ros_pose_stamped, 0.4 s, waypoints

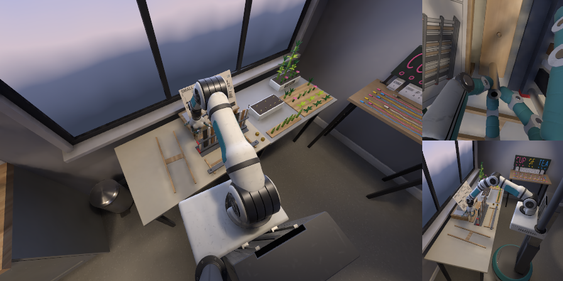R 671 -35 104, 0 0 -100, -82 57 0, 11, tips 0 -12 146, 105 -34 135, 8 13 146, -8 11 146, -105 -34 136. Base. Camera 9 158 1015, 50 -22 -83, -41 -91 0
pose: {position: {x: 0.6710, y: -0.0346, z: 0.1038}, orientation: {x: 0.464, y: -0.886, z: 0.001, w: 0.001}}
gripper: {position: 0.0112}
thumb: {thumb_x: 0.0000, thumb_y: -0.0121, thumb_z: 0.1461}
index: {index_x: 0.1055, index_y: -0.0344, index_z: 0.1354}
middle: {middle_x: 0.0082, middle_y: 0.0129, middle_z: 0.1462}
ring: {ring_x: -0.0079, ring_y: 0.0108, ring_z: 0.1457}
little: {little_x: -0.1050, little_y: -0.0342, little_z: 0.1360}
base: {forward: 0.0000, left: 0.0000, turn_left: 0.000}

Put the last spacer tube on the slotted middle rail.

pose: {position: {x: 0.6699, y: -0.0343, z: 0.1507}, orientation: {x: 0.464, y: -0.886, z: 0.001, w: 0.001}}
gripper: {position: 0.0004}
thumb: {thumb_x: 0.0000, thumb_y: 0.0047, thumb_z: 0.1351}
index: {index_x: 0.0973, index_y: -0.0317, index_z: 0.1410}
middle: {middle_x: 0.0002, middle_y: -0.0011, middle_z: 0.1373}
ring: {ring_x: 0.0001, ring_y: -0.0002, ring_z: 0.1377}
little: {little_x: -0.1005, little_y: -0.0327, little_z: 0.1398}
base: {forward: 0.0002, left: 0.0001, turn_left: 0.000}
